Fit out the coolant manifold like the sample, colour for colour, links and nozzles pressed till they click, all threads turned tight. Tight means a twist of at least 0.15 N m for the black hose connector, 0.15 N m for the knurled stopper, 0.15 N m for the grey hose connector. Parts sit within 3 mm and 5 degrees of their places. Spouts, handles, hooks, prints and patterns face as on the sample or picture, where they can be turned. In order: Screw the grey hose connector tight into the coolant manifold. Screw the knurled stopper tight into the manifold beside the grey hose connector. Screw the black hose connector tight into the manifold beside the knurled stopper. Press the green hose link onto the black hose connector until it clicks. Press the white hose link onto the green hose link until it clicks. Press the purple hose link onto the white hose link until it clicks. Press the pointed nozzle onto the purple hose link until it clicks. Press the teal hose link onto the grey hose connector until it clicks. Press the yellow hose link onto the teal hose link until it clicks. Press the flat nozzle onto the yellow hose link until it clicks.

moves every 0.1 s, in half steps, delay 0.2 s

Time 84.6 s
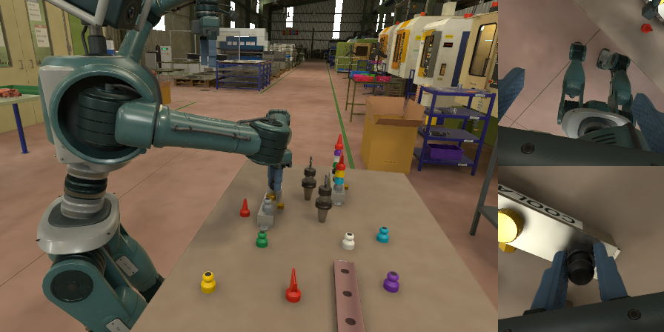C520 R523604491499600500465499594026e511547416 L471515507500600501531501405110e414474555

R504500498498614498500
R504500498498614498500
R504500498498614498500
R502500498498614498500
R502500498498614498500e494518502
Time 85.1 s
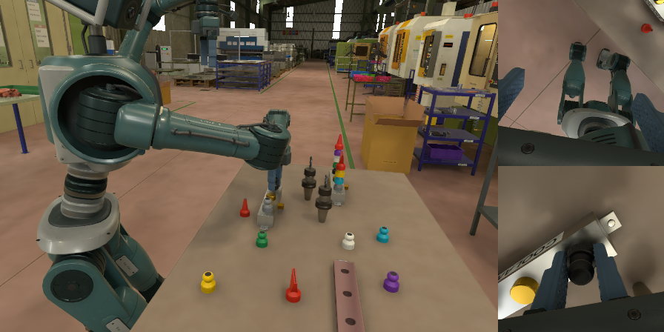C520 R523604491499600501563500577026e510550416 L471515507500600501531501405110e414474555

R502500498498616498500
R502500498498614498500
R502500498498612498500
R502500498498612500500
R502500498498612498500
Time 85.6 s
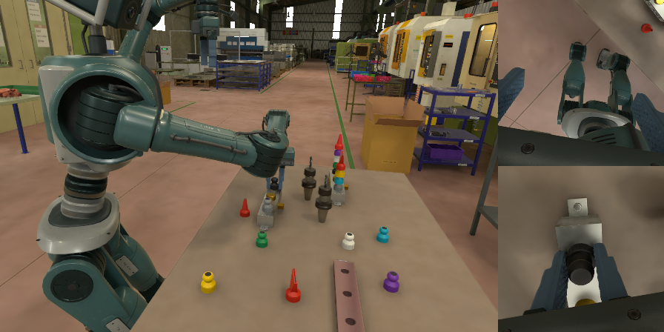C520 R523604491500600501599501483026e509554416 L471515507500600501531501405110e414474555

R502500498498612498500
R502500498498612500500
R502500498498612498500
R502500498498612498500e490520508
R502500498498612500500
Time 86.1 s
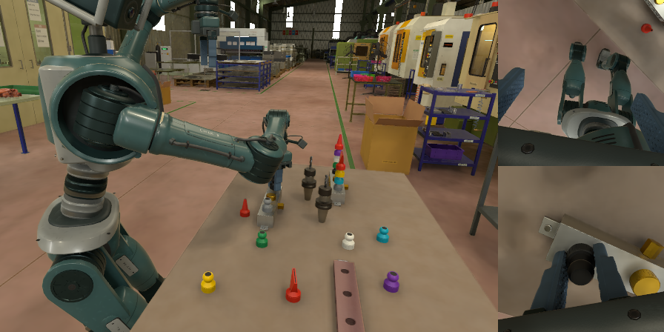C520 R523604491500600501535501406026e508558417 L471515507500600501531501405110e414474555

R502500498498612498500
R502500498498612498500
R500500500498612498500
R500500500498610498500
R500500500498610500500e484522512
